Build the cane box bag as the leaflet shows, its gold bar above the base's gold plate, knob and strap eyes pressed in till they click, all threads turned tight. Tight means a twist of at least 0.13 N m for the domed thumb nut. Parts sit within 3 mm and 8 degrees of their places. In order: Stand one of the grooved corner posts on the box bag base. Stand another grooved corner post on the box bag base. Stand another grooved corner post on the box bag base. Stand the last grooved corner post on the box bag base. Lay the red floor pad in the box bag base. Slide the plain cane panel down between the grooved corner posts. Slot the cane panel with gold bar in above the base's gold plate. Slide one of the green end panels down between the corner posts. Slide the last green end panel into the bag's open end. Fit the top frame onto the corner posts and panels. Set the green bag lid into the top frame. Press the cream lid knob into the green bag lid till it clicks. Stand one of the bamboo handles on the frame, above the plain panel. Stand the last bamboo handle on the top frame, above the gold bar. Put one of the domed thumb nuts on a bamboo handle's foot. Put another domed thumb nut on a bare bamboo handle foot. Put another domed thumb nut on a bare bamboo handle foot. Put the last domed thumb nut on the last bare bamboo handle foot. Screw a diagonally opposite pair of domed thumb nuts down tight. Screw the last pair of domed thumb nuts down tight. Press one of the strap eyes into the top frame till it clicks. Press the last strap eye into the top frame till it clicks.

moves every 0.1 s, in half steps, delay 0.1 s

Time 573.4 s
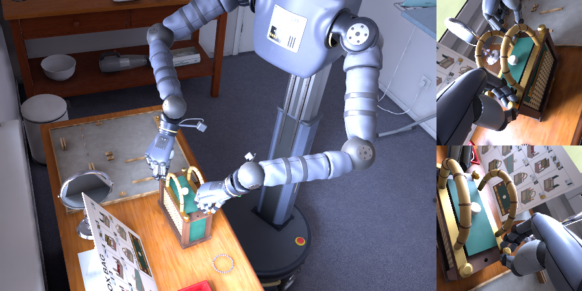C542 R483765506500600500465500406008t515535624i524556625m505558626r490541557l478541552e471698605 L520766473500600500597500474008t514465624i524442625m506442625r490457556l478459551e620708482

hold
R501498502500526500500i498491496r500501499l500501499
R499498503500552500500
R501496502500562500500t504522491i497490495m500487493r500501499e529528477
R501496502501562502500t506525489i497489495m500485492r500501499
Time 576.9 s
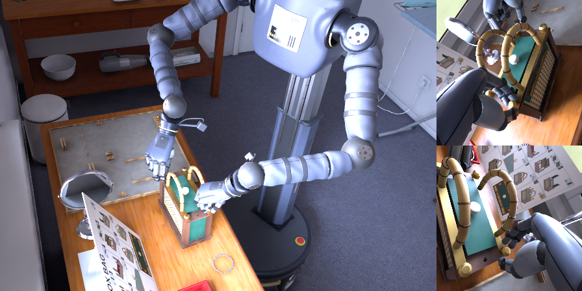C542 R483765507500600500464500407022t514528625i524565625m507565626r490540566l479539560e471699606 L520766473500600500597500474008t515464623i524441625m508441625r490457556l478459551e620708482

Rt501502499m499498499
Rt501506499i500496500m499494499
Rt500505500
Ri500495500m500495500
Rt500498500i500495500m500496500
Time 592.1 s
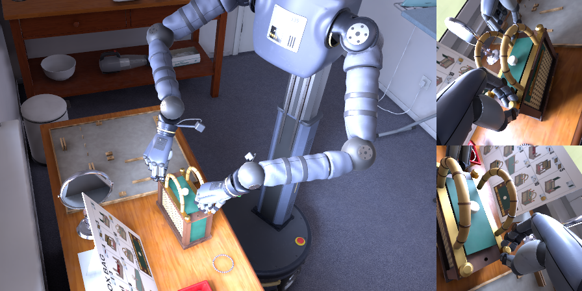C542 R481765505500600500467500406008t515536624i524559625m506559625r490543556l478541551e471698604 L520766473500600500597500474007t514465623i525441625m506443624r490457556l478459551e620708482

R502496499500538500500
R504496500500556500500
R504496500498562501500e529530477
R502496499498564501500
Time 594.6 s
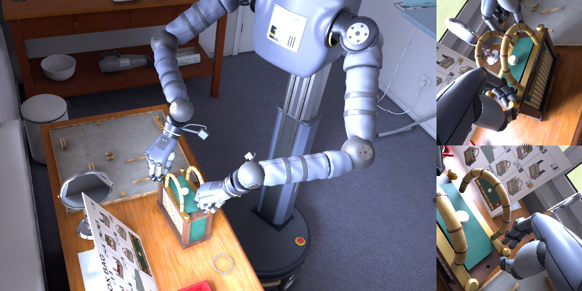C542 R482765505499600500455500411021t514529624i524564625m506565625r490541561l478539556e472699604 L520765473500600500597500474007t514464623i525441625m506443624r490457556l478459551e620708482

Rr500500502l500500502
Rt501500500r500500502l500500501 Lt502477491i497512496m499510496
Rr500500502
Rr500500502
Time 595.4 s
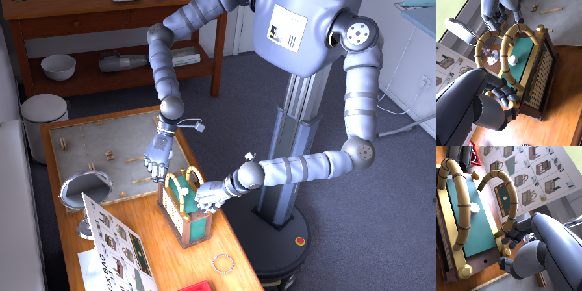C542 R482765505500600500467500405021t515529624i524565626m506564625r490541566l478539559e471698605 L520765473500600500597500474007t514464623i525441626m506443625r490457556l478459551e620708482

hold
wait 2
R501500502
R500500504i499500499
hold
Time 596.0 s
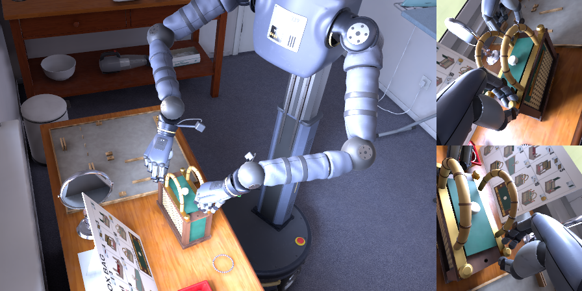C542 R482766505500600500467500405021t515529624i524565626m506564625r490541566l478539559e471698605 L520765473500600500597500474007t514464623i525441626m506442625r490457556l478459551e619708482

hold
hold
hold
Ri501500501
hold
R500498500
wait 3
Rt500504501i500493500m500495500
hold
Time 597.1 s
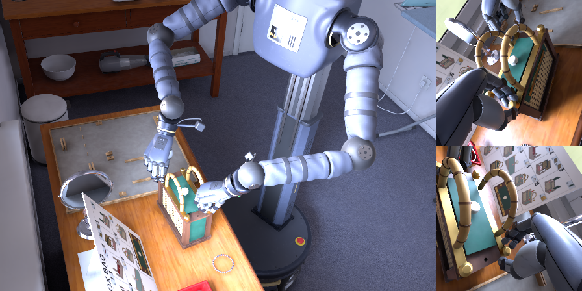C542 R482765506500600500467500405021t515529624i524565626m506564625r490541566l478539559e471698605 L520765473500600500597500474007t514464623i525441626m506442625r490457556l478459551e619708482

Rt500505500i500493499m500495500
Rt500507499i499498499m500494499
Rt500503499i499497499m500499499
Rt501513496i498493498m500495497r500500499l500500499
Rt502521492i498488496m499490495r500500497l501500497
Rt502522492i498488496
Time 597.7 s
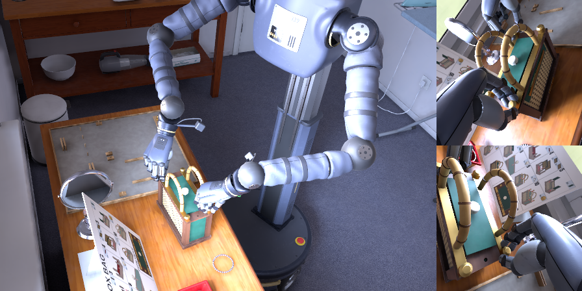C542 R482766506500600500467500405010t515534624i524558626m507560625r490541565l478539559e471698605 L520765473500600500597500474007t514464623i525441626m506442625r490457556l478459551e619708482

Rr500500497l501501497
R500498500r500500497
Rm500490495l501501498
Rt504520492r500500497l500500498 Lt502477490i497513495
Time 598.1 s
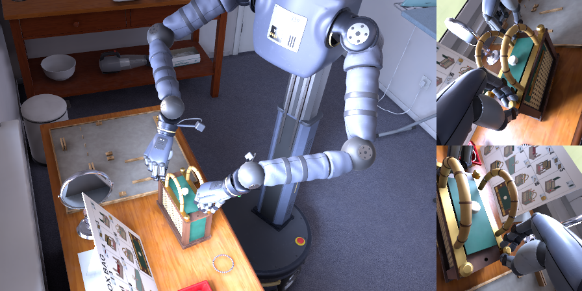C542 R482766506500600500467500405008t514535624i524557625m506559625r490541561l479540555e471698605 L520765473500600500597500474007t514464623i525441626m506442625r490457556l478459551e619708482

hold
R500498500500514500500r500501497l500500498
R500498500500540500500
R502498499500556500500t504523491i497488495m499488495l500501498e524528481
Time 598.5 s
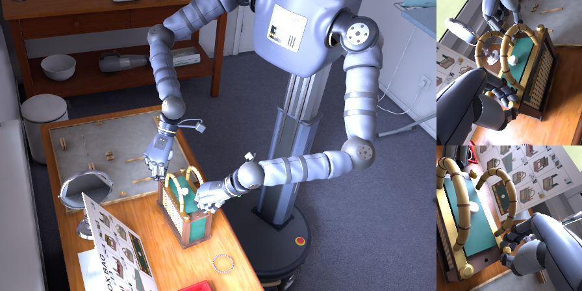C542 R482766505500600500455500411008t514535624i525557625m507560625r490541557l479540552e473701605 L520765473500600500597500474007t514464623i525441626m506442625r490457556l478459551e619708482

R502498499500562500500t504521492i497489496m499489495r499501499
R500498500501564502500t504520492i497490496l500501499
R499498503503564501500t505523491m499486494r500501499l500501499
R499498503500562500500t506524490m499485493r500501499e535520459
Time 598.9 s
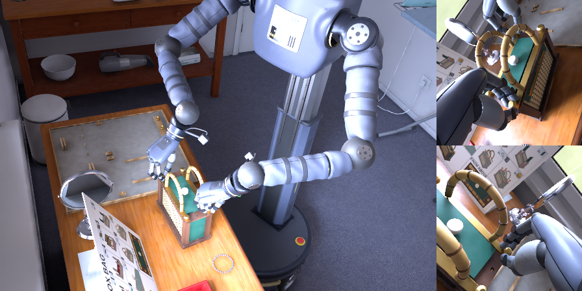C542 R482766505500600500419500441007t512535624i524554625m507561626r490542556l478541551e480707598 L520765473500600500597501474007t514464623i525441626m506442625r490457556l478459551e619708482

R499498503500562500500t508527489i497490496m498483492
R499498503501548502500t509528488m498482491
R501498502501524502500t510528487i497489495
Rt512528488m501485492
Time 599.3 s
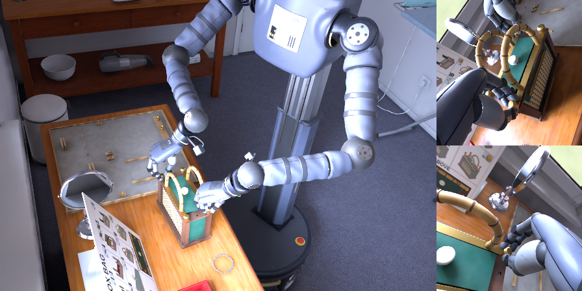C542 R482766505500600500404500471006t510536623i523554625m505559625r490543556l478542551e486710592 L520765473499600500597501474007t514464623i525441626m506442625r490457556l478459551e619708482

hold
hold
Rt506515495i499494498m499491496
Rt499500500i500499500m499500500
Rt499499500i500501500m499501500
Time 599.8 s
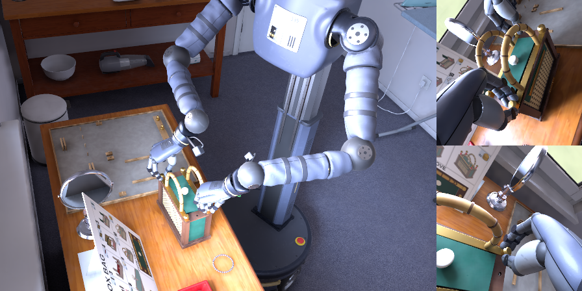C542 R482766505499600500404499472008t510535624i524555625m506560626r490543556l478542551e486710591 L520765473499600500597501474007t514464623i525441626m506442625r490457556l478459551e619708482

R500498500502492499500t500498500i500502500m499503500
R500498500502464499500t501497500i500503500m499504500
R501498502500434500500t503496500i500507500m500505500r500499502l500499501e454476546
R502498504499418498500t505496500i499507500m501502500r500497503l501498505 Lt504478490i496514494m500511494
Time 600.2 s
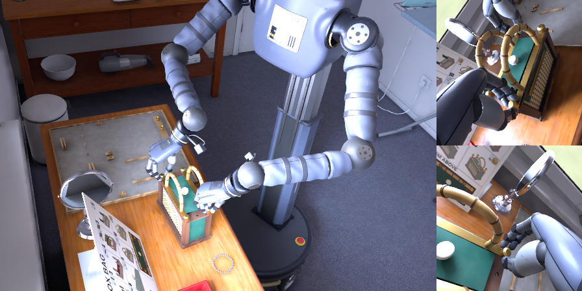C542 R482765505499600500414500449017t510530624i524559625m505565626r490542556l478541551e481707596 L520765473500600500597500474007t514464623i525441626m506442625r490457556l478459551e619708482

R501500502499414498500t504498500r500498506l500499504
R503500501499414498500i500503500r500499504l501498504
R503498501499422498500l501499504e459454526
R502496499497452499500r500500502l501500504
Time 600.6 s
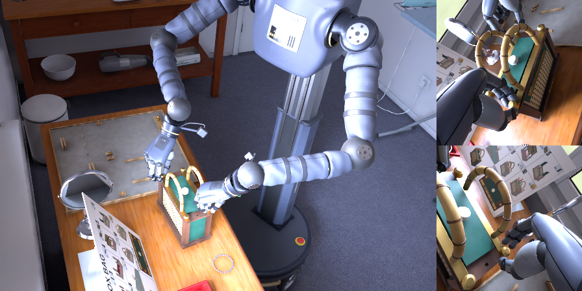C542 R481765506500600501460501409022t514528624i524565625m506565626r490540562l479539556e472699604 L520765473500600500597500474007t515464623i524441625m506442625r490457556l478459551e619708482

R502498499497482499500r500500502
Rt501501500r500500502l500500502
Rr500500502
Rr500500502
hold
